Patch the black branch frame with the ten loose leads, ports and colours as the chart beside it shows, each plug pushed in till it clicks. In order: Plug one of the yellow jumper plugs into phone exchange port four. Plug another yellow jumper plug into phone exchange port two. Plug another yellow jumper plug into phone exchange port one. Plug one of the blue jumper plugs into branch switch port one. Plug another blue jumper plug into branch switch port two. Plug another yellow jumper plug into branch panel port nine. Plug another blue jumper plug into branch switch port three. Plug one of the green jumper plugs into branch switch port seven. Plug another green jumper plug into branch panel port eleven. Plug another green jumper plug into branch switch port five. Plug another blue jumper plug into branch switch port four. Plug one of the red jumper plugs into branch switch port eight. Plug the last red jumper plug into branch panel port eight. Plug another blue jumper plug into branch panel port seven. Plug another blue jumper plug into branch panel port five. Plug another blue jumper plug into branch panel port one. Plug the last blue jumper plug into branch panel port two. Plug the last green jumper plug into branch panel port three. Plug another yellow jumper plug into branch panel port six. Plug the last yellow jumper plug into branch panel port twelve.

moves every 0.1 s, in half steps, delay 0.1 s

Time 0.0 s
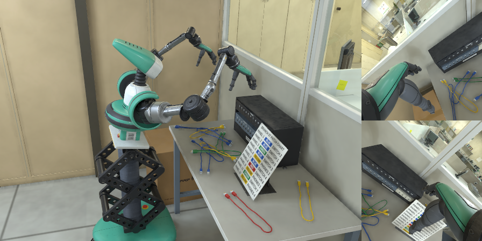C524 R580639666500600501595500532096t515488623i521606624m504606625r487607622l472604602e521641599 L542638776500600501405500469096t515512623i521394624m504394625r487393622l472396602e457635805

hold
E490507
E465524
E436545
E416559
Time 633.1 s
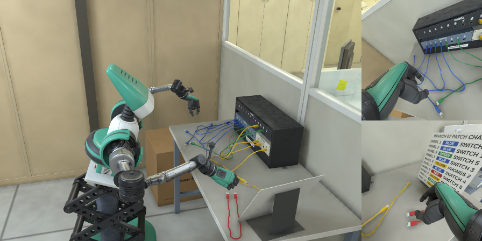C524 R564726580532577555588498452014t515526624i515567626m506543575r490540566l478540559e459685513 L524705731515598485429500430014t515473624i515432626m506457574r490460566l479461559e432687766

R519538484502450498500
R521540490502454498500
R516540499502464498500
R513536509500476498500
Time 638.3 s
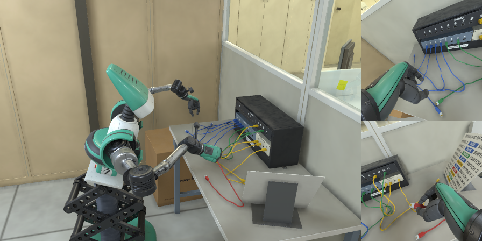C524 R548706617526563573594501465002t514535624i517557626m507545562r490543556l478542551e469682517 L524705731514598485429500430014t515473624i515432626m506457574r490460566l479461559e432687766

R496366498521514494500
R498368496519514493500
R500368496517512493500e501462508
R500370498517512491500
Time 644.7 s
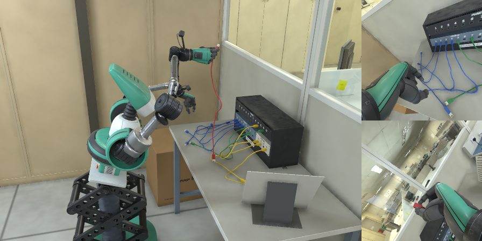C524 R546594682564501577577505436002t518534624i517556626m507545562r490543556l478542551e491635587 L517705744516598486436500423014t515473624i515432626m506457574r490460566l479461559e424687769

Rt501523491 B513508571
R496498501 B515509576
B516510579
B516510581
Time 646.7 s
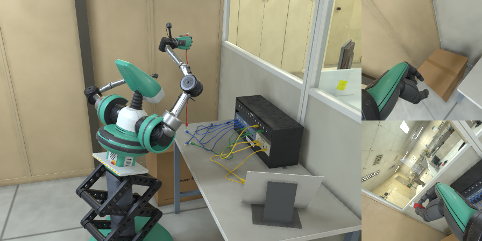C524 R510594764512501599599505488002t517534624i517556626m507545562r490543556l478542551e517635656 L452705800521598497488500401014t515473624i515432626m506457574r490460566l479461559e359687770

hold
hold
hold
hold
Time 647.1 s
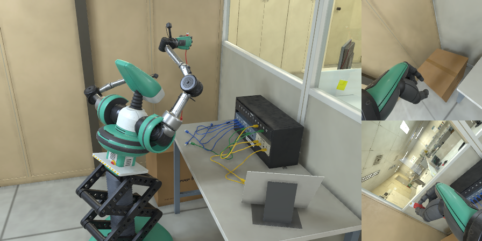C524 R510594764512501599599505488002t517534624i517556626m507545562r490543556l478542551e517635656 L453705800521598497488500401014t515473624i515432626m506457574r490460566l479461559e359687770

hold
hold
hold
hold
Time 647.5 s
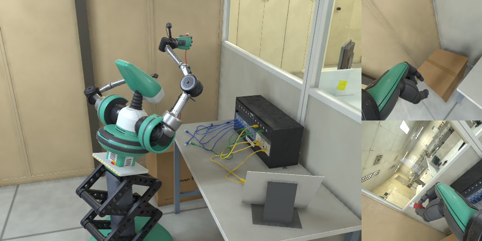C524 R510594764512501599599505488002t517534624i517556626m507545562r490543556l478542551e517635656 L452705800521598497488500401014t515473624i515432626m506457574r490460566l479461559e359687770

hold
hold
hold
hold
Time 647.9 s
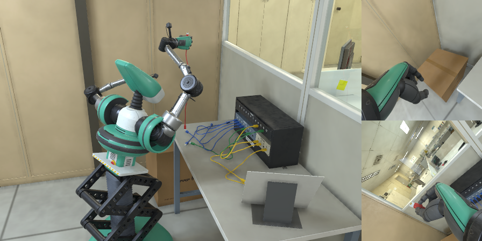C524 R510594764512501599599505488002t517534624i517556626m507545562r490543556l478542551e517635656 L452705800521598497488500401014t515473624i515432626m506457574r490460566l479461559e359687770

hold
hold
hold
hold
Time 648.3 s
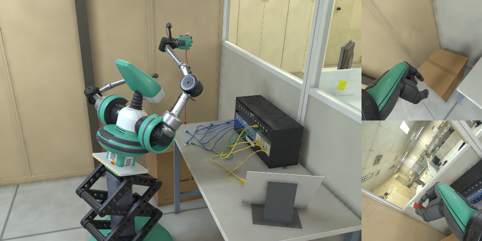C524 R510594764512501599599505488002t517534624i517556626m507545562r490543556l478542551e517635656 L452705800521598497488500401014t515473624i515432626m506457574r490460566l479461559e359687770

Rt501523491
hold
hold
hold
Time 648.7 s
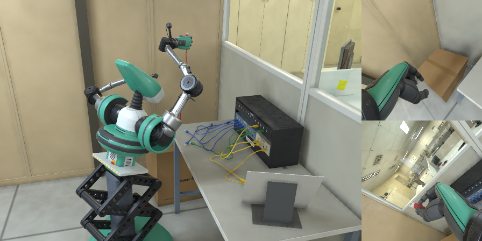C524 R510594764512501599599505488002t515534624i517557626m507545562r490543556l478542551e517635656 L452705800521598497488500401014t515473624i515432626m506457574r490460566l479461559e359687770

hold
hold
hold
hold
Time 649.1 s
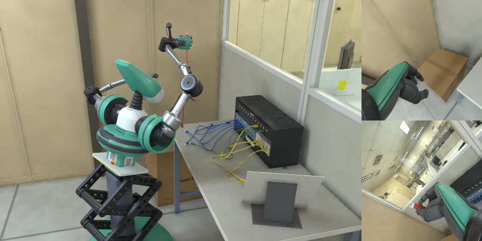C524 R510594764512501599599505488002t515534624i517557626m507545562r490543556l478542551e517635656 L452705800521598497488500401014t515473624i515432626m506457574r490460566l479461559e359687770

hold
hold
hold
hold
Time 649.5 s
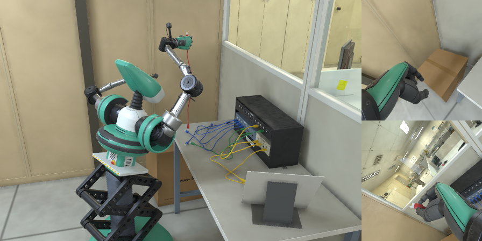C524 R510594764512501599599505488002t515534624i517557626m507545562r490543556l478542551e517635656 L452705800521598497488500401014t515473624i515432626m506457574r490460566l479461559e359687770

hold
hold
hold
hold
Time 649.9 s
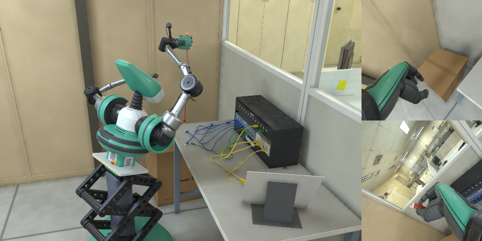C524 R510594764512501599599505488002t515534624i517557626m507545562r490543556l478542551e517635656 L452705800521598497488500401014t515473624i515432626m506457574r490460566l479461559e359687770

Rt505523491
hold
hold
hold
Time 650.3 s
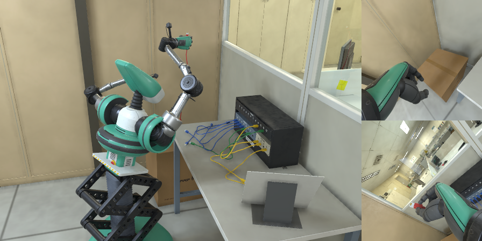C524 R510594764512501599599505488002t516534624i517557626m507545562r490543556l478542551e517635656 L452705800521598497488500401014t515473624i515432626m506457574r490460566l479461559e359687770

hold
hold
hold
hold
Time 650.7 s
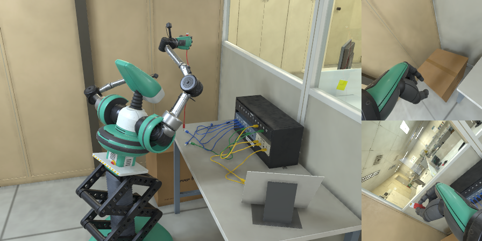C524 R510594764512501599599505488002t516534624i517557626m507545562r490543556l478542551e517635656 L452705800521598497488500401014t515473624i515432626m506457574r490460566l479461559e359687770

hold
hold
hold
hold
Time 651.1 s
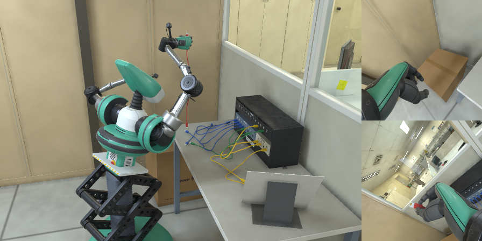C524 R510594764512501599599505488002t516534624i517557626m507545562r490543556l478542551e517635656 L452705800521598497488500401014t515473624i515432626m506457574r490460566l479461559e359687770

hold
hold
hold
hold
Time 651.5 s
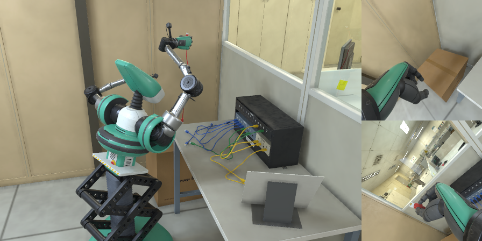C524 R510594764512501599599505488002t516534624i517557626m507545562r490543556l478542551e517635656 L452705800521598497488500401014t515473624i515432626m506457574r490460566l479461559e359687770

hold
hold
hold
hold
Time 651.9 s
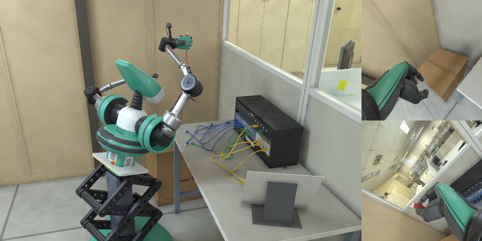C524 R510594764512501599599505488002t516534624i517557626m507545562r490543556l478542551e517635656 L452705800521598497488500401014t515473624i515432626m506457574r490460566l479461559e359687770

hold
hold
hold
hold
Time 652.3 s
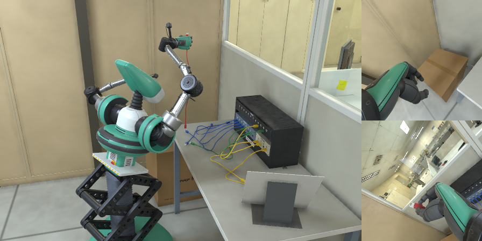C524 R510594764512501599599505488002t516534624i517557626m507545562r490543556l478542551e517635656 L452705800521598497488500401014t515473624i515432626m506457574r490460566l479461559e359687770

hold
hold
hold
hold
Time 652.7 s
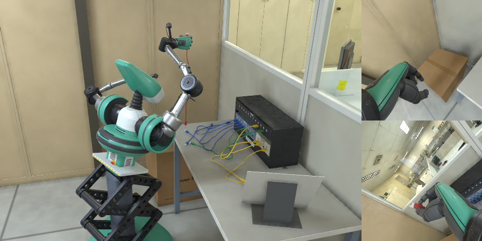C524 R510594764512501599599505488002t516534624i517557626m507545562r490543556l478542551e517635656 L452705800521598497488500401014t515473624i515432626m506457574r490460566l479461559e359687770

hold
hold
hold
hold
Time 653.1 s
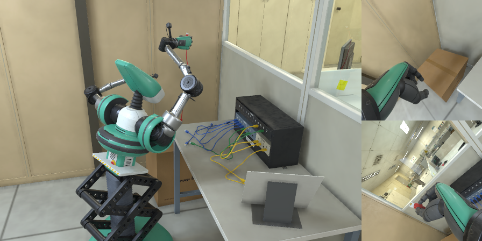C524 R510594764512501599599505488002t516534624i517557626m507545562r490543556l478542551e517635656 L452705800521598497488500401014t515473624i515432626m506457574r490460566l479461559e359687770

hold
hold
hold
hold
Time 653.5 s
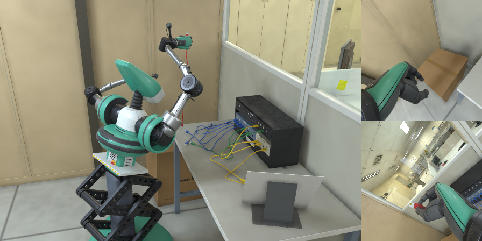C524 R510594764512501599599505488002t516534624i517557626m507545562r490543556l478542551e517635656 L452705800521598497488500401014t515473624i515432626m506457574r490460566l479461559e359687770

hold
hold
hold
hold
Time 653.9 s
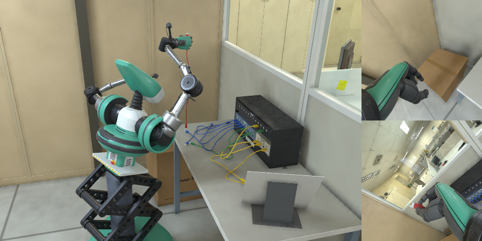C524 R510594764512501599599505488002t516534624i517557626m507545562r490543556l478542551e517635656 L452705800521598497488500401014t515473624i515432626m506457574r490460566l479461559e359687770

hold
hold
hold
hold
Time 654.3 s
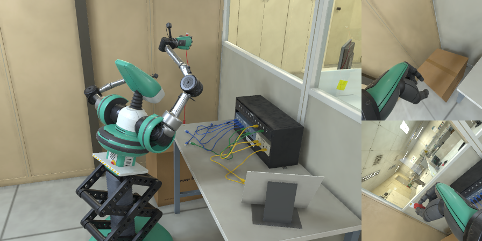C524 R510594764512501599599505488002t516534624i517557626m507545562r490543556l478542551e517635656 L452705800521598497488500401014t515473624i515432626m506457574r490460566l479461559e359687770

hold
hold
hold
hold
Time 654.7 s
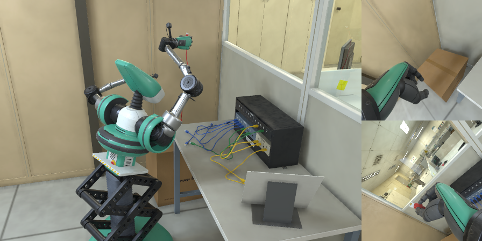C524 R510594764512501599599505488002t516534624i517557626m507545562r490543556l478542551e517635656 L452705800521598497488500401014t515473624i515432626m506457574r490460566l479461559e359687770

hold
hold
hold
hold
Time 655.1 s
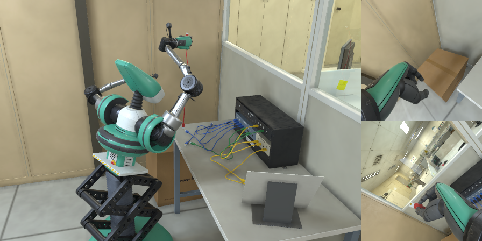C524 R510594764512501599599505488002t516534624i517557626m507545562r490543556l478542551e517635656 L452705800521598497488500401014t515473624i515432626m506457574r490460566l479461559e359687770

hold
hold
hold
hold
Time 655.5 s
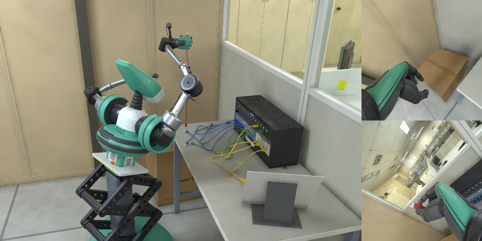C524 R510594764512501599599505488002t516534624i517557626m507545562r490543556l478542551e517635656 L452705800521598497488500401014t515473624i515432626m506457574r490460566l479461559e359687770

hold
hold
hold
hold
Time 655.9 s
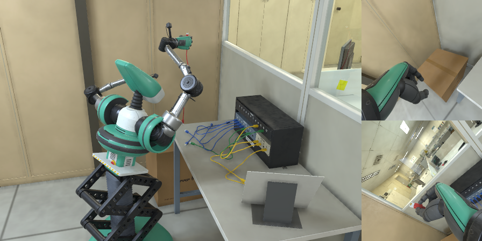C524 R510594764512501599599505488002t516534624i517557626m507545562r490543556l478542551e517635656 L452705800521598497488500401014t515473624i515432626m506457574r490460566l479461559e359687770

hold
hold
hold
hold
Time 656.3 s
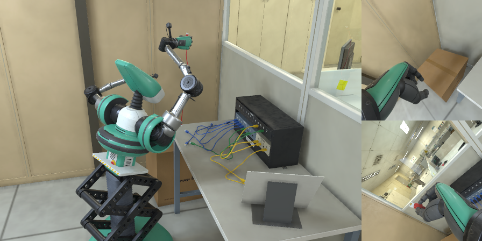C524 R510594764512501599599505488002t516534624i517557626m507545562r490543556l478542551e517635656 L452705800521598497488500401014t515473624i515432626m506457574r490460566l479461559e359687770

hold
hold
hold
hold
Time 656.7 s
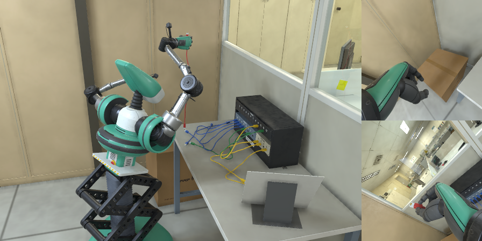C524 R510594764512501599599505488002t516534624i517557626m507545562r490543556l478542551e517635656 L452705800521598497488500401014t515473624i515432626m506457574r490460566l479461559e359687770

hold
hold
hold
hold
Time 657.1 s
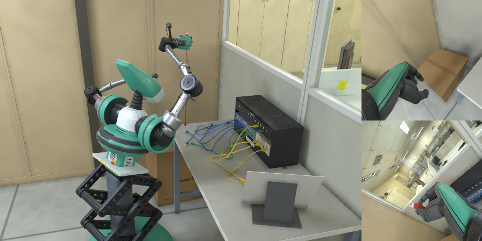C524 R510594764512501599599505488002t516534624i517557626m507545562r490543556l478542551e517635656 L452705800521598497488500401014t515473624i515432626m506457574r490460566l479461559e359687770

hold
hold
hold
hold
